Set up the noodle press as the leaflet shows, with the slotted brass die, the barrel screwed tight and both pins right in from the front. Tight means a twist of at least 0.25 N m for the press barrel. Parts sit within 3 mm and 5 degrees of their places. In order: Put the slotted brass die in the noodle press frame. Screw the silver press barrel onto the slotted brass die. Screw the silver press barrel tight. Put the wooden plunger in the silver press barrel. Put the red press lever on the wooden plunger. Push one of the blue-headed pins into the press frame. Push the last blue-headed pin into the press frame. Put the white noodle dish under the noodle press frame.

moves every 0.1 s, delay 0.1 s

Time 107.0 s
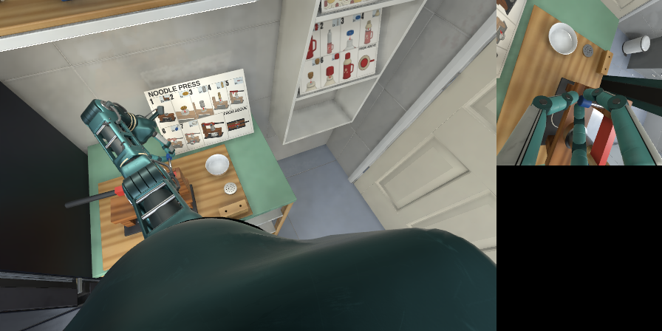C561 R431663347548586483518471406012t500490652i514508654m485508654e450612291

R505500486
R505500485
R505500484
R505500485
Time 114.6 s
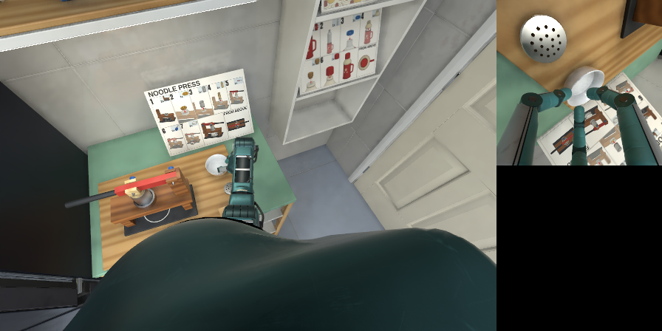C561 R478704358447577536437436543028t500477652i519511652m481511653e497636280

R500500500
R500501501
R498507502
R496513502
R496515502
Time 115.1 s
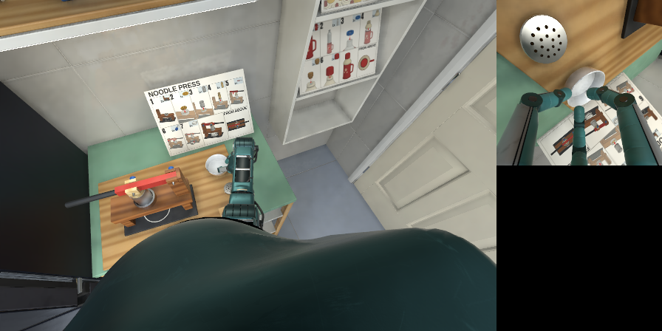C561 R477706359447577536437436543028t500477652i519511652m481511653e496636282

R497514502
R497513501
R498510500
R499505501
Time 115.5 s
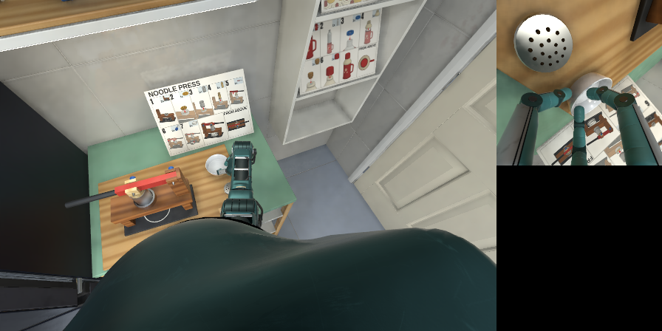C561 R476712359446577536437436543028t500477652i519511652m481511653e496634285

hold
hold
hold
Rt500505500i496498500m505497500
hold
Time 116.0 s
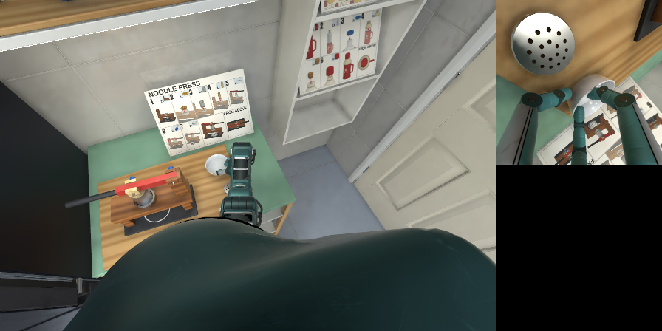C561 R476713360447577536437436543026t500478652i519511652m482511653e496634285

Rt500505500
Rt500505500i496498500m505497500
Rt500505500i496498500m505497500
Rt500499500i496498500m505497500
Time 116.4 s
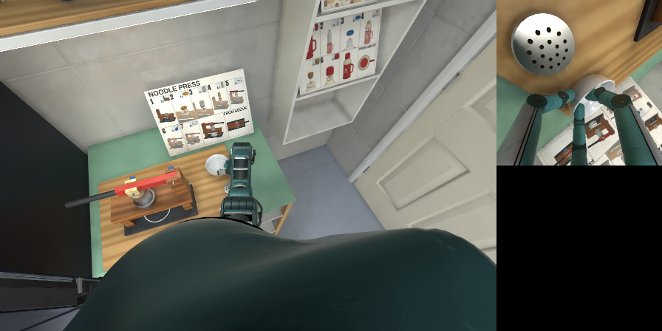C561 R476713360447577536436436543016t500484653i515509653m487507653e496634285

Ri495497499m506497499
Ri495497499m506496499
Ri495497500m506497500
Ri495497500m505497500
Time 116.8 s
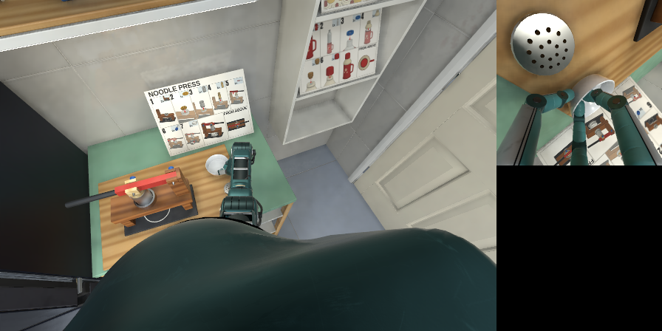C561 R476713360447577536436436543010t500482653i511506653m493504653e496634285

Ri495497500
Ri494497499
Rt500503499i496498497m505497497
Rt500506498i493496495m509495495
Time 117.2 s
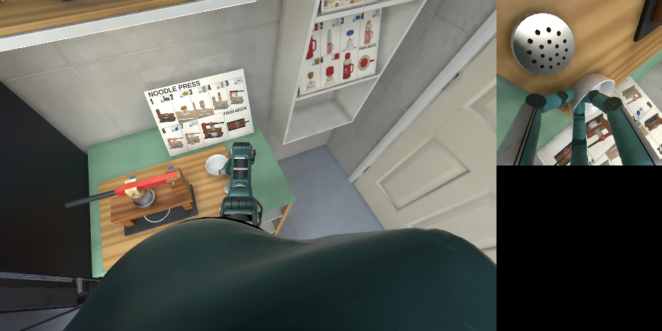C561 R476713360447577536436436543006t500482653i508505654m495503654e496634285

Ri492496494m509495494
Rt500506498i492495496m509495495
hold
hold
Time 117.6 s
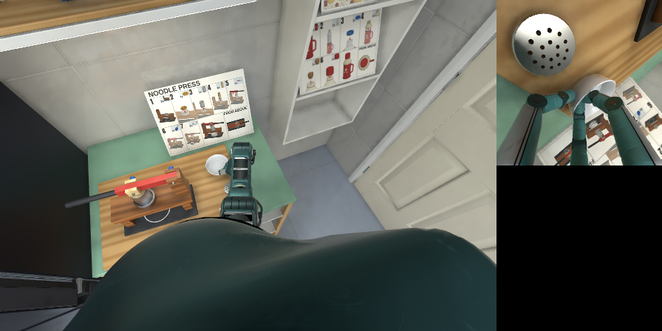C561 R476713360447577536436436543004t500484652i508505653m496502653e496634285

R500489500
R499477499500501500500
R494464494501507500500
R488455487501513500500
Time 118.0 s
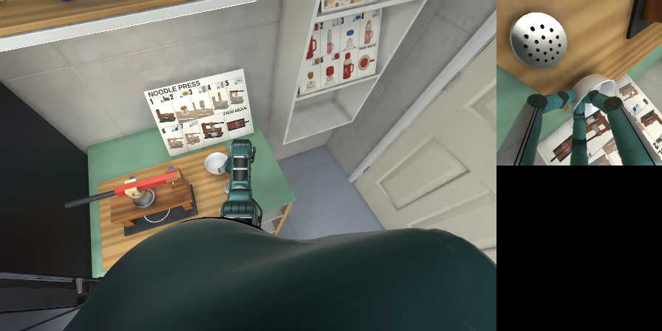C561 R475705358449577538438436545004t500484652i508505653m496502653e495637279

R480452481502516501500
R474453478503515502500
R469455479504513503500
R467456484506510504500
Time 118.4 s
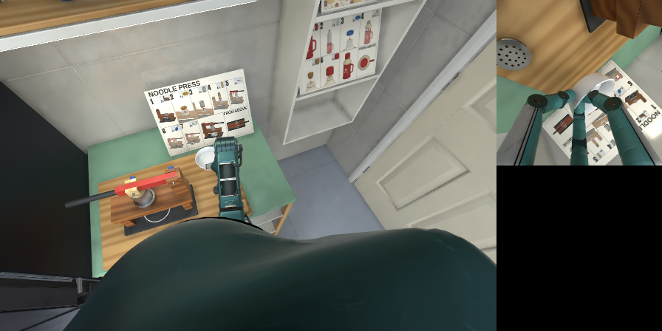C561 R466685351457575551450433555004t500484652i508505653m496502653e492642267

R466456491509508506500
R465456496511506508500
R463456502511505508500
R462458506509504508500
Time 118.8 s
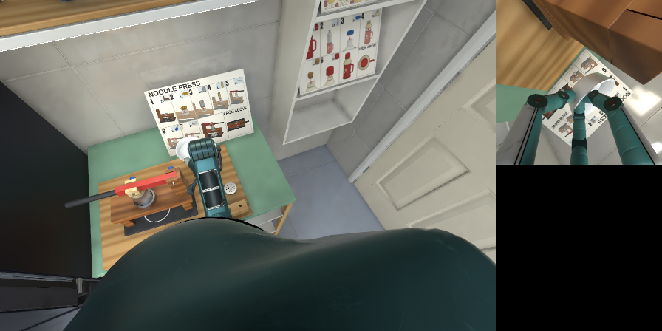C561 R451666349457563565462422550004t500484652i508505653m496502653e488644263

R460460508508504508500
R458463506507504508500
R457468496506503508500
R458473482505503509500
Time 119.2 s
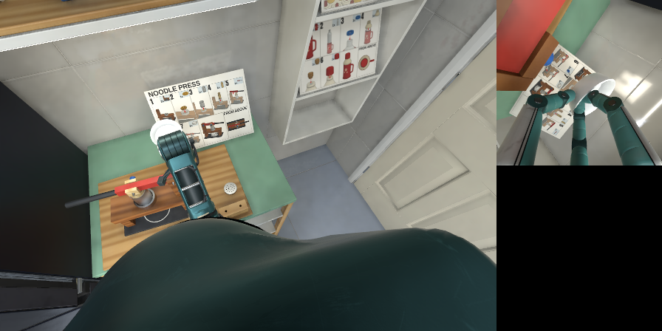C561 R433650350455551573474414544004t500484652i508505653m496502653e481641266

R465481466503503508500
R475490453502502507500
R487499446501501506500
R496505444500500505500
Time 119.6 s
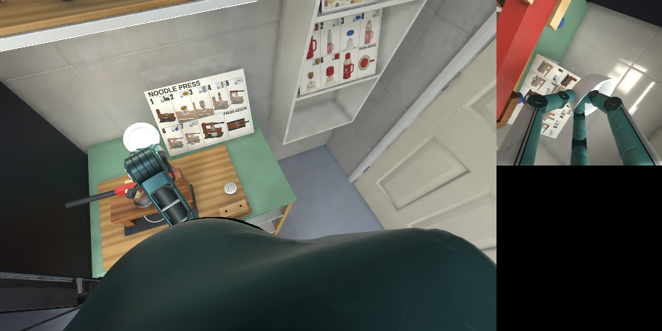C561 R422645332453544577484411542004t500484652i508505653m496502653e481644256

R502508444499500503500
R504510444498500502500
R506512445497501501500
R507514446496501499500
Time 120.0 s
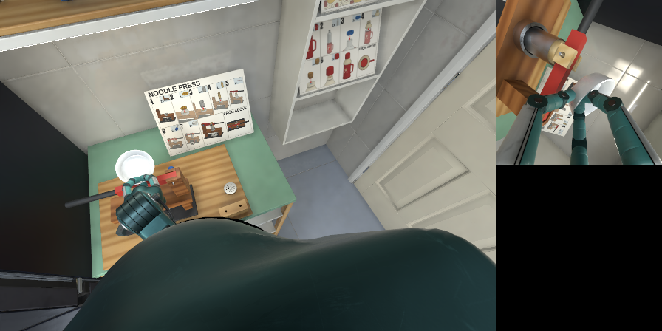C561 R424649309453545576487411545004t500484652i508505653m496502653e492647242

R506521449495501498500
R505529454493501496500
R502539462492501494500
R499546469491502493500
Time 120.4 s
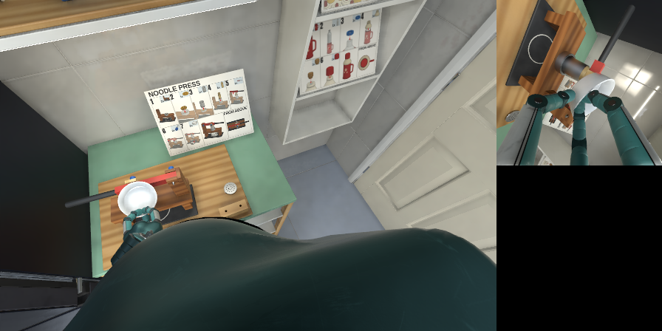C561 R426661289457554573483417553003t500484652i508505653m496502653e502647237

R496550475491502493500
R495551479491502493500
R494553483491503493500
R492554488491504493500
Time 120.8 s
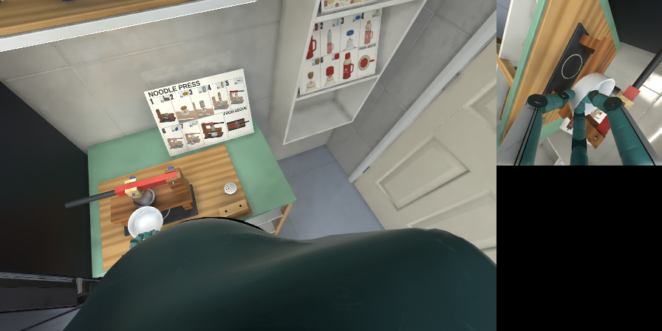C561 R424684280467567567478426563003t500484652i508505653m496502653e502647237

R490553497492505493500
R489548507492506493500
R489535518494505495500
R489521525
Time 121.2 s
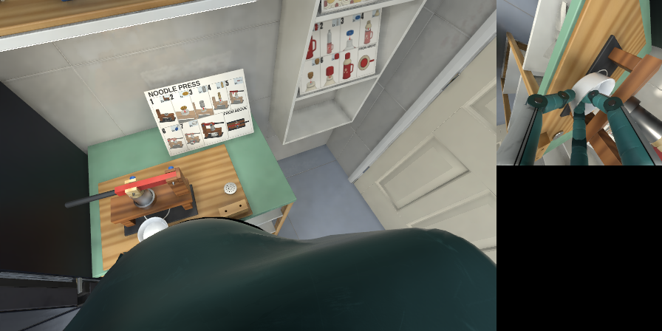C561 R420704282479576562477435572004t500484653i508505653m496502653e492647240

R491511526499500499500
R493507524m509495495
R494505521
R494503517
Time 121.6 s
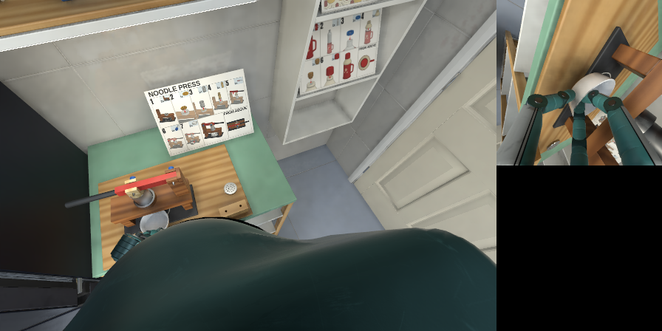C561 R417708292480577561476436573003t500484652i508505653m496502653e484646244

R496501510i491495495
hold
hold
hold
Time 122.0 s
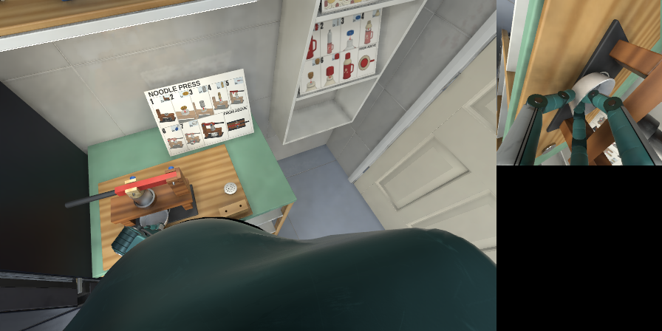C561 R416708295480577561476436573003t500484652i508505653m496502653e483646245

hold
R499501504501501500500
R498502509502501499500
R497502512502500498500
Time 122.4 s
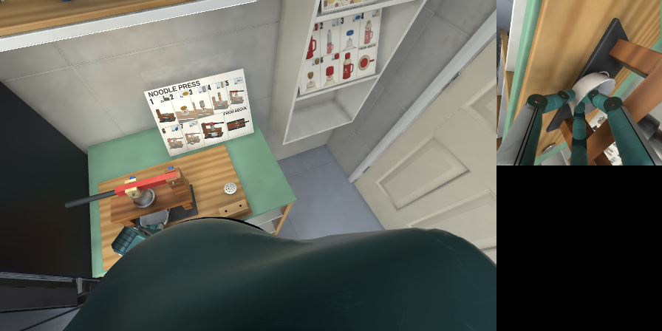C561 R415709296481576562476435572003t500484653i508505653m496502653e482646245

R497502511502500498500
R498504508
R499504505
hold
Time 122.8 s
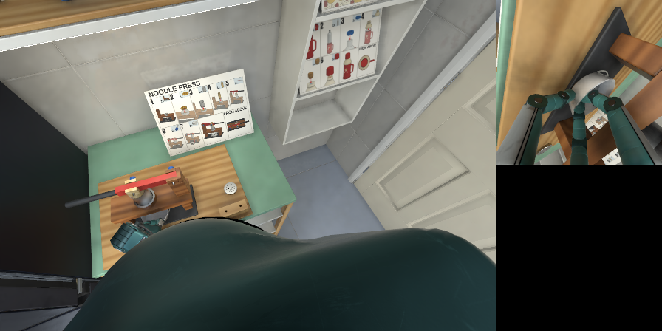C561 R414710300482575563475434571003t500484652i508505653m496502653e479645247

R500501500
hold
hold
hold
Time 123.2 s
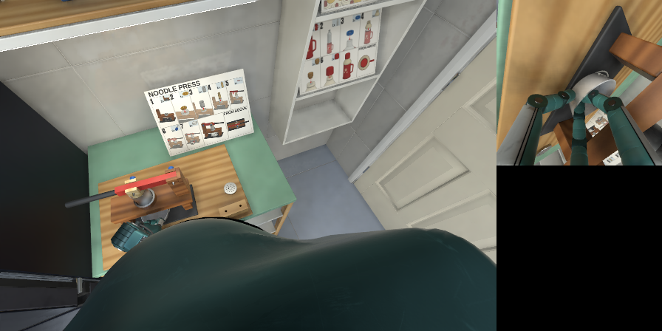C561 R414711300482575563475434571003t500484652i508505653m496502653e478645247

Rt500503499i496498497m503498497
Rt500498500i504502499m493504499
Rt500495500i510506499m486508499
Rt500495500i510506500m486508500
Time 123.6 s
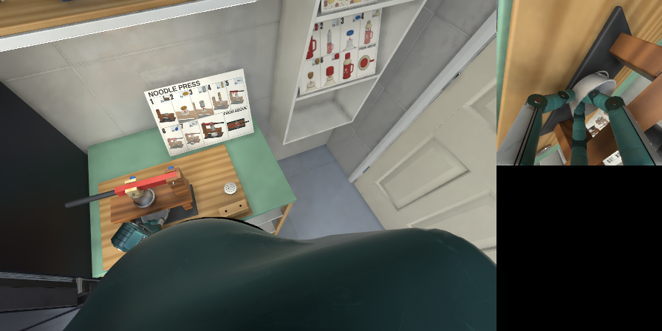C561 R414711300482575563475434571010t500482652i511506652m492505652e479645247

Rt500495500i510505501m488507501
Rt500498500i504502501m491505501
hold
R501499499t500501500m499501500
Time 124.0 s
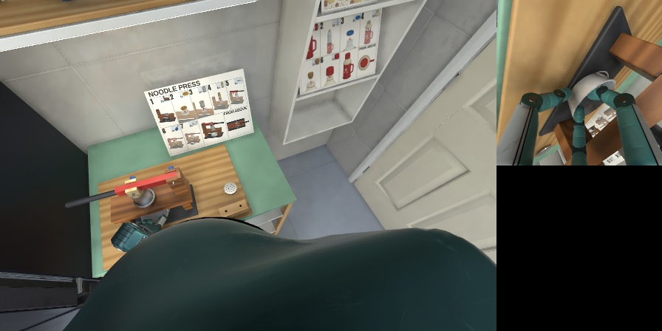C561 R414711300482575563475434571029t500478652i519511653m479512653e479645247

R502493496499500501500m502499500
R502488491497500502500
R504494485m503498500
R505503484499500501500m501499500
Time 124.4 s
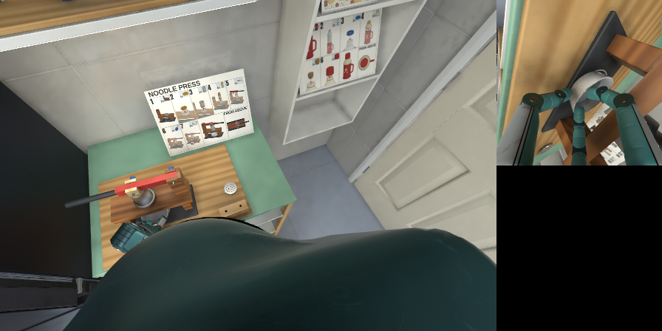C561 R415708297481577561476436573027t500479652i519511653m481511653e481646245

R503510492
R498511504i498499499
R496509511
R496508513
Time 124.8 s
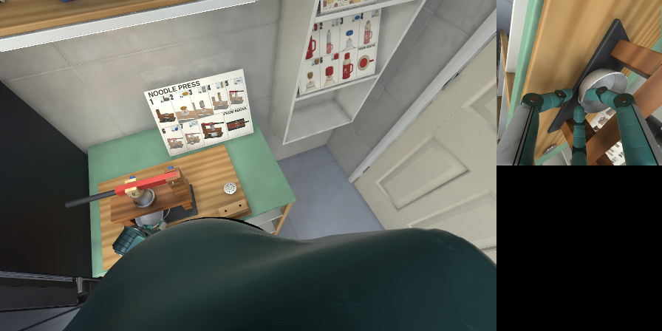C561 R414709297480576562478435572026t500479652i517510650m480511653e480646247

R496509513i501501502
R498510512i502501503
Rm501500501
R497508506m499500503
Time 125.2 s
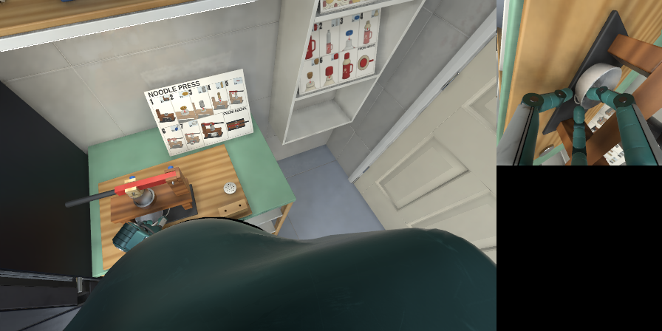C561 R414710300481576562477435572025t500479652i519511653m483510649e479646248

Rm498501504
Rm498501505
Rm497502505
Rm497502505
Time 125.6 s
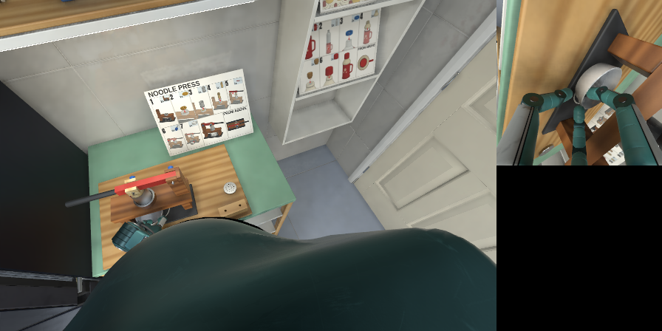C561 R414709300481576563477435572025t500479652i519511653m484509650e479646248

Ri499499499m496502505
R498505504m495503506
R498498503
R496494501498499500500m494503505
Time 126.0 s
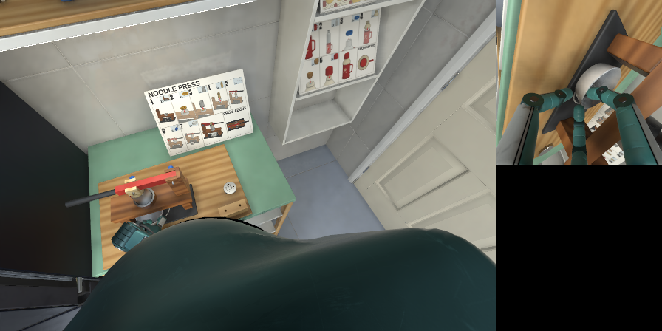C561 R414709299481576562477435572026t500479652i519511653m482510654e479646247

R493492499
R491493497m501499498
R490497497m503499497
R491502499m502499497
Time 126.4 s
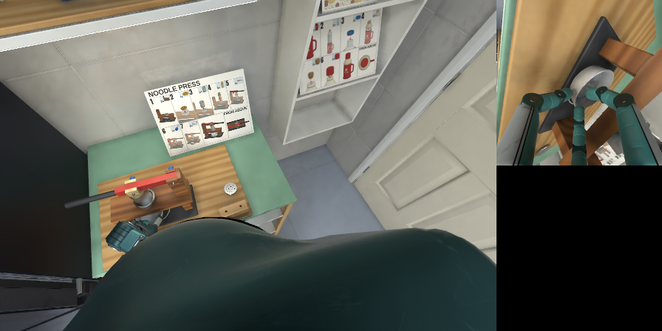C561 R411706298480577561476436573027t500479652i519511652m481511654e478645247

R493507502
R495509504m500500499
R498509503
R499506502
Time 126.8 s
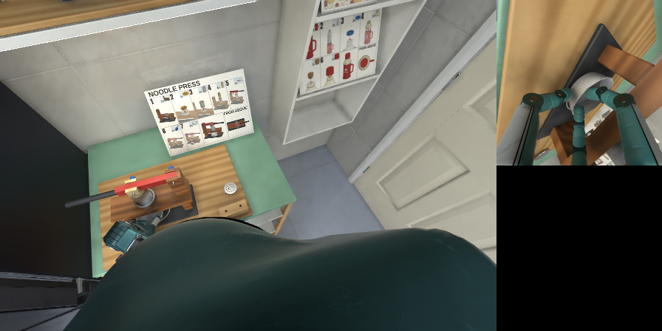C561 R409710299480577561476436573026t500479652i519511652m481511652e475644248

R500503500
hold
hold
hold
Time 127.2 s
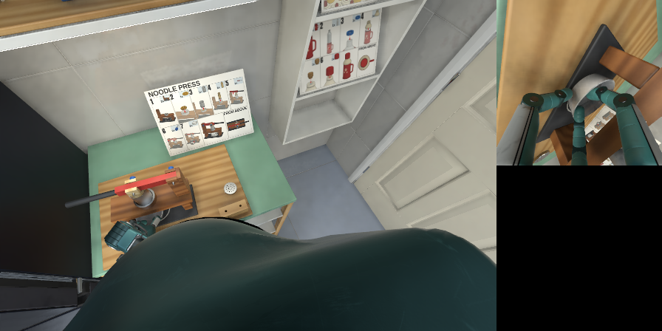C561 R409710299480577561476436573026t500479652i519511652m481511652e475644249

hold
Rt500501500m501499500
Rt500505500i496498500m504498500
hold
Rt500505500i496498500m505497500
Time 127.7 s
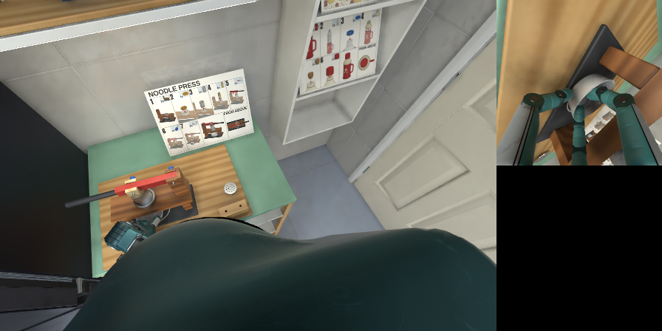C561 R409710299480577561476436573022t500482652i517510652m483510653e475644249

Rt500505500i496498500m505497500
Rt500500499i496498500m505497500
Rt500499500i495497500m505497500
Ri495497499m506497499
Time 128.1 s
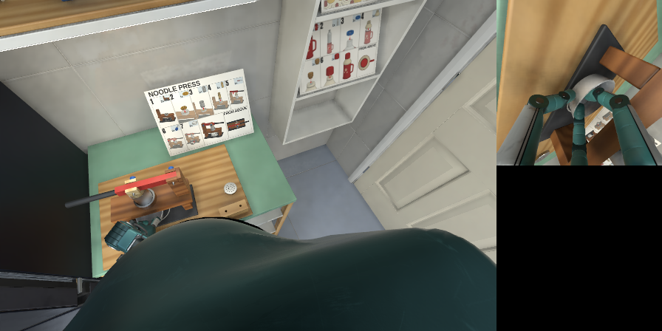C561 R409710299480577561476436573015t500484653i514508653m487507653e475644249

Ri494497499m506497499
Ri494497499m506497499
Rm505497500
Ri495497500
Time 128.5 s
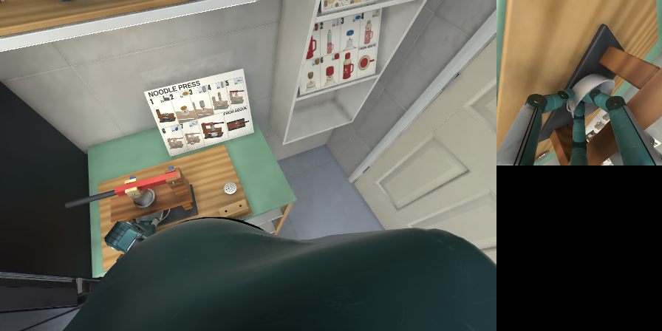C561 R409710299480577561476436573008t500483653i509505653m493504653e475644249

Rt500503499i497498498m503499498
Rt500506497i493496495m506496495
Rt500507497i492496495m507496495
Rm507496496
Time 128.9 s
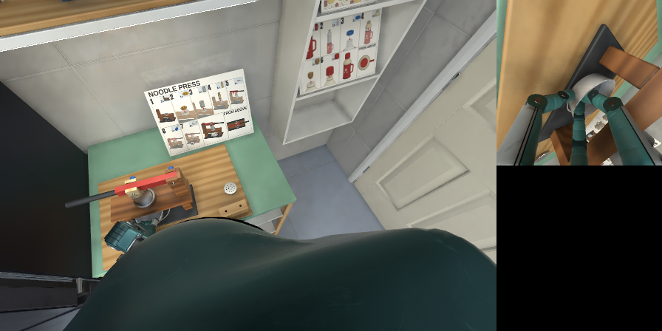C561 R409710299480577561476436573004t500484652i508504652m495503652e475644249

Rt500506498
hold
hold
R504499502
